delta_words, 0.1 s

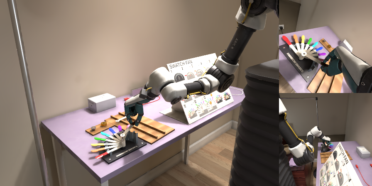R -29 427 828, -3 100 2, -87 -4 49, 3, tips 15 33 124, 16 58 125, 6 44 71, -10 41 63, -20 38 57. Base. Camera 508, 0 34 94, 100 1 0

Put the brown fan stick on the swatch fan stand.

R left 1 down 2 close 3t500502499i500499500m500500500r500500500l500500500 B500500500
